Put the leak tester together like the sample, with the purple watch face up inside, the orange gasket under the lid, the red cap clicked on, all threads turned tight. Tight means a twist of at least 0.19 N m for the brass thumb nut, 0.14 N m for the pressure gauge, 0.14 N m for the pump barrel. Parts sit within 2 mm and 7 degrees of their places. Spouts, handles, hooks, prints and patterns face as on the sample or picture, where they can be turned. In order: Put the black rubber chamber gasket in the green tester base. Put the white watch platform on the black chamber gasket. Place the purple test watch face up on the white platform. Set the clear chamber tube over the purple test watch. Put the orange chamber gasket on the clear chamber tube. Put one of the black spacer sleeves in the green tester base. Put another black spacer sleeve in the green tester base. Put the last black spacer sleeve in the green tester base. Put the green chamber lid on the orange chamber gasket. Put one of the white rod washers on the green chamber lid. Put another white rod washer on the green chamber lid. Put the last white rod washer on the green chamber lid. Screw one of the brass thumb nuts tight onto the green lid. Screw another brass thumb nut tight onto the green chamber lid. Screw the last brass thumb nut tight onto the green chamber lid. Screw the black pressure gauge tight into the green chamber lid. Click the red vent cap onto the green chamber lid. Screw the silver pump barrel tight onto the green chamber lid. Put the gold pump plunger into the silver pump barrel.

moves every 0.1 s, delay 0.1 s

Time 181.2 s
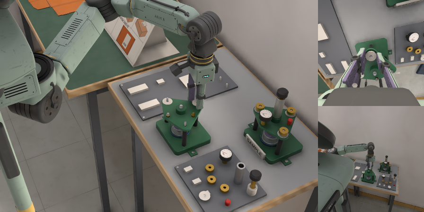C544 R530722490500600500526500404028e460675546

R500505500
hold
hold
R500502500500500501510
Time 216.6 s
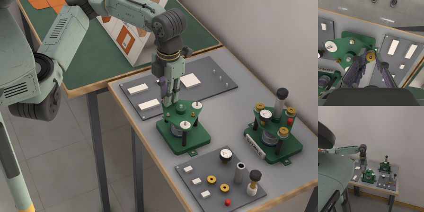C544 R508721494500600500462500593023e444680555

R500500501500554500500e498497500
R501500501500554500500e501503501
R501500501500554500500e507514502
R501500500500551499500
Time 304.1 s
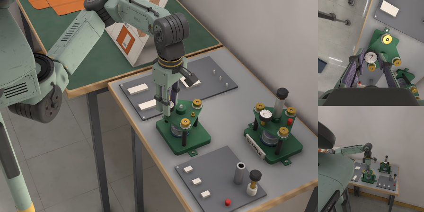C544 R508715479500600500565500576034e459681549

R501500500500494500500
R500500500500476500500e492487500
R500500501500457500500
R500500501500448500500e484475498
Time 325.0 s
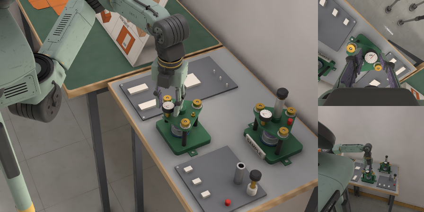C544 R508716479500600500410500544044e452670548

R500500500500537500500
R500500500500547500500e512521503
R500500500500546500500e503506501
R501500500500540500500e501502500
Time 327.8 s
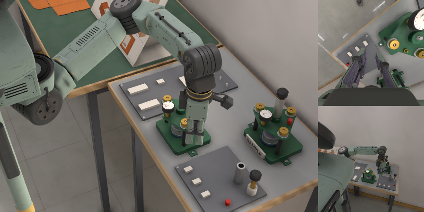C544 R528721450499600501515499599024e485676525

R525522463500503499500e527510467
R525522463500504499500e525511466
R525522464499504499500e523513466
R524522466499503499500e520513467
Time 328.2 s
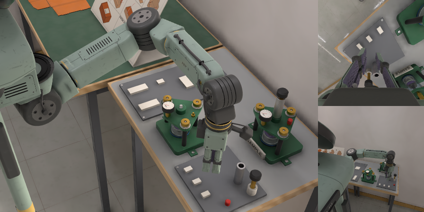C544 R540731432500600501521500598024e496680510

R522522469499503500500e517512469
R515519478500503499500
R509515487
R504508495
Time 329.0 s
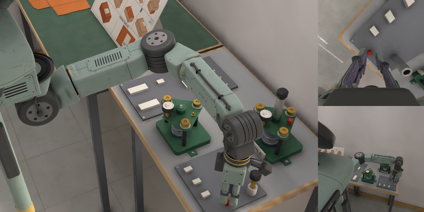C544 R547740422500600500524500597024e502685500

R500505499
R499511497
R499513497
R499512499
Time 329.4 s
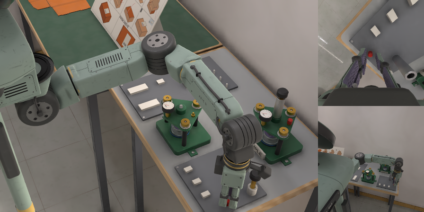C544 R547745421500600500524500597024e503687499

R500507500
hold
hold
R500500501500500500483
hold
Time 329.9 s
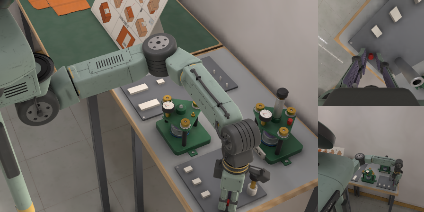C544 R547746421500600500524500597024e503688500

R500500500
hold
hold
hold
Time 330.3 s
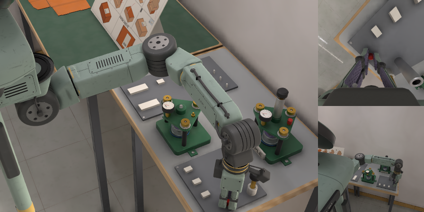C544 R547746421500600500524500597012e503688500

R500499501
R499493505500501500495
R496485510e495491509
R492479521500501500500e490487519
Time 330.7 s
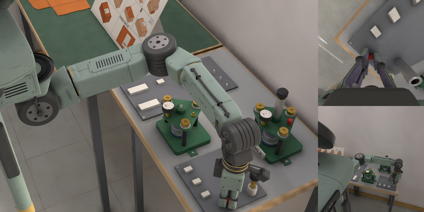C544 R547744422500600500525500597011e502687502

R489477532500502501500e486487527
R486477539500503501500e482490534
R485478541500503501500e479490536
R485479541500503501500e477490534
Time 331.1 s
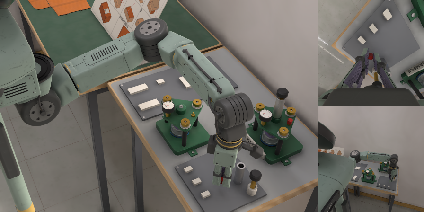C544 R542734436501600500528500596011e494682515

R485478542500503501500e475490533
R485478543501503500500
R485478541501503501500
R485479543500503501500e473495528
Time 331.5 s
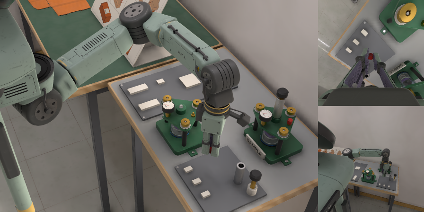C544 R534723457501600500533500594011e483679529

R485480543500502501500e471495527
R486484541500502500500e472497524
R487488537501503500500e475500521
R490496529e481503516
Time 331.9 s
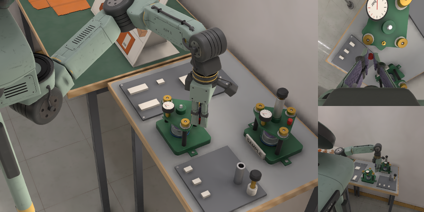C544 R529717473501600500536500593011e470678541

R494503518500501501500e489505510
R498504508500501501500
hold
hold
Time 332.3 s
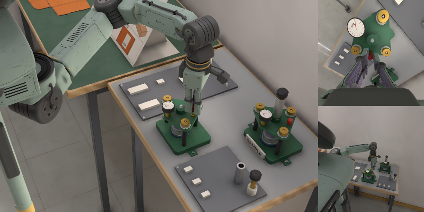C544 R526717479500600500538500592011e467679544

R500500500
hold
R500502500
R500504499
R500505500
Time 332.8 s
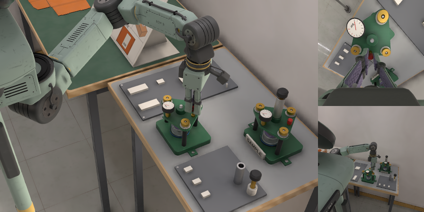C544 R526718479500600500538500592011e467679544

R500505500
R500505500
R500505500
R500505500
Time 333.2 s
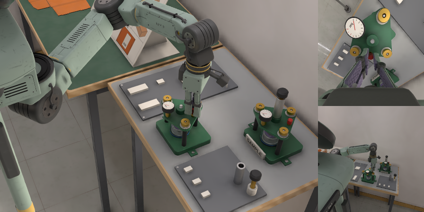C544 R526720479500600500538500592011e468681544

R500505500
R500505500
R500507500
R500509500
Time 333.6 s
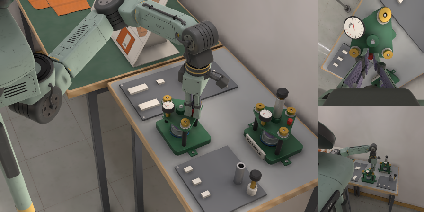C544 R526721479500600500538500593011e468681544

R500510501
hold
hold
R501509500
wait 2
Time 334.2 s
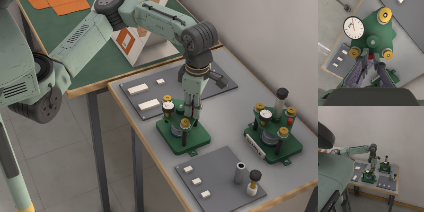C544 R526721479500600500538500593011e468682544

R501505501
R501502501500500500511
R501501500
Re499498500
R500500500
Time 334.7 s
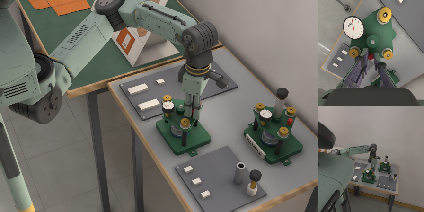C544 R527721479500600500538500593023e468682544

R499498500
R500491500
R502485498500500500512
R509486488500501500500e512489487
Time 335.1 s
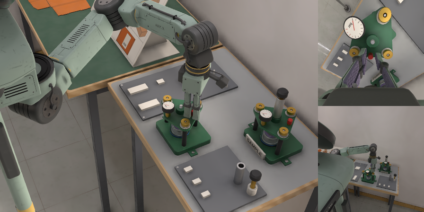C544 R527718479500600500538500593023e468680544

R519491476e522489479
R526499467500502500500e530493472
R528506463500502500500e533499469
R528508462500502500500e532500467
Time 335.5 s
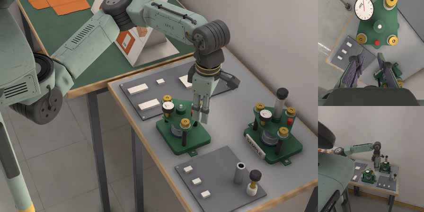C544 R536716466500600500540500592035e479677533

R529508462e530502466
R529508463500502499500e528503465
R528510463e526504464
R527511465500502499500e523505465
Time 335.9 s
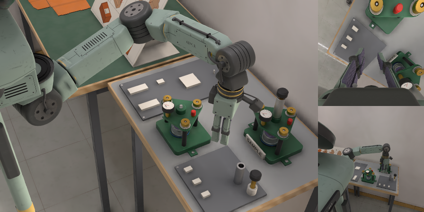C544 R547719452499600500542500591035e492678517

R524513469e520507468
R517514478500501499500e513506478
R510514488
R504508496
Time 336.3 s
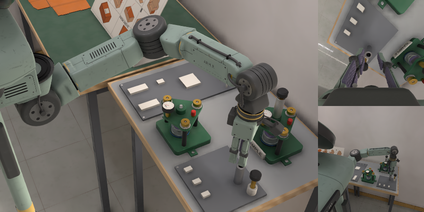C544 R556725440499600501544500590035e498681507

R501503499
hold
hold
R499509499
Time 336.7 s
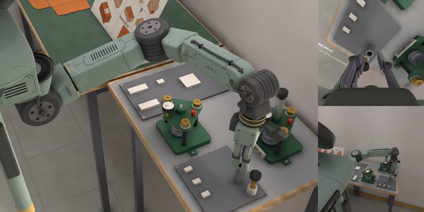C544 R557726440500600500544500590035e498681507

R499518497
R499521498
R499519499
R500511500
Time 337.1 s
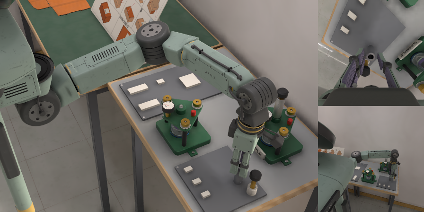C544 R556734439500600500544500590035e499685508

R500504500
hold
R500500500500500500483
hold
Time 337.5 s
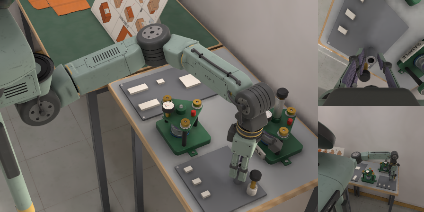C544 R556735439500600500544500590035e499686508

hold
hold
hold
hold
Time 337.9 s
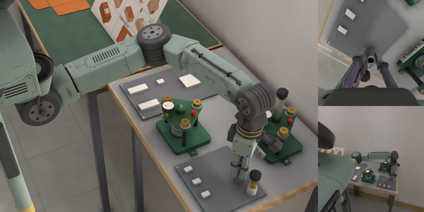C544 R556735439500600500544500590022e499686508

R500498501
R499489501500500500494e498492500
R497479503e496487501
R492471509500496500500e492484507
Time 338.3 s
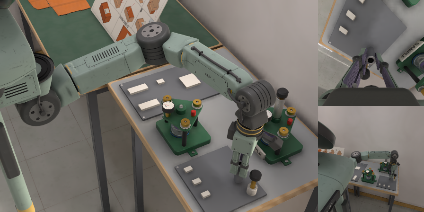C544 R556731440500600500544500590022e498683508

R486468517500491500500e487484516
R478470526500486500500e481483525
R472475532500482501500e476484531
R470478535500481501500e472485534
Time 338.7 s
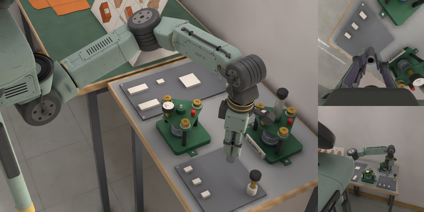C544 R545717452501600500522500597022e490676518

R470480535500481501500e471486532
R469480536500481501500e468487531
R468480536500481501500e466488529
R468480536500481501500e463488528
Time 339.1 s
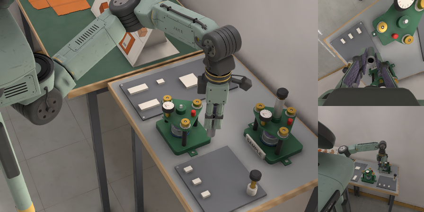C544 R532708467501600500494500600022e476670532

R469481536500481501500e462489526
R471485534500483501500e464491522
R475490530500484501500e467494519
R481497523500487501500e475498514
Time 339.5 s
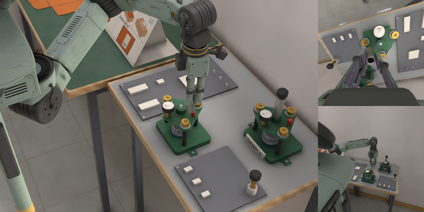C544 R520703481501600500469500595022e460667542

R486503516500490501500e482500510
R493503508
R498501503500498500500
hold
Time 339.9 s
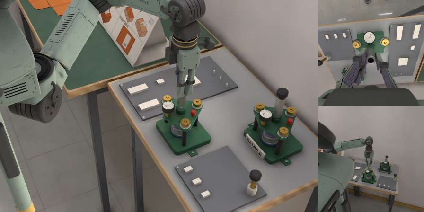C544 R517704484500600500463500593022e455667545

hold
R500501500
R501503500
R501505500
R501505500
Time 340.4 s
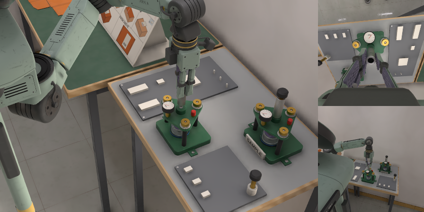C544 R518705484500600500463500593022e455667546

R500505500
R499505500
R500504500
hold
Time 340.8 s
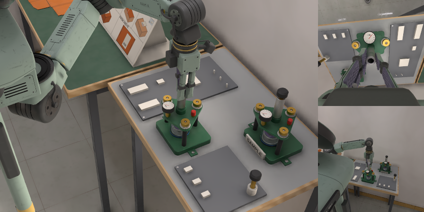C544 R517707484500600500463500593022e456668546

hold
R501501500500518500500e504507501
R501501500500536500500
R501501501500543500500e511519503
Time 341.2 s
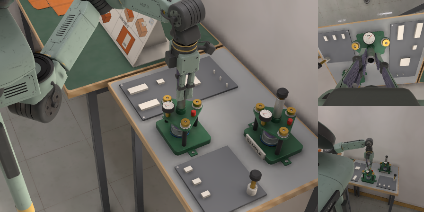C544 R517707484500600500488500599022e458672546

R501500501500543500500
R501500501500544499500e504507501
R501500501500541499500e500500500
R501500501500525500500
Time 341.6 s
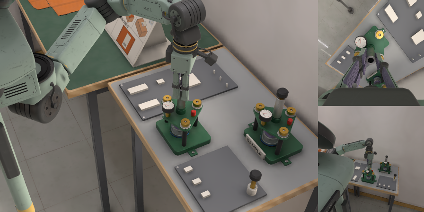C544 R518707484500600500549500587022e460676547

hold
hold
hold
R500500500500500500500
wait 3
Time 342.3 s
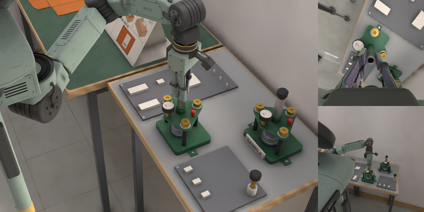C544 R518707484500600500556500583022e461676547

R501500501500499500510
R501500501500494499500
R501500501501476499500e493488499
R500500500500457500500
R499500500500448500500e486476496
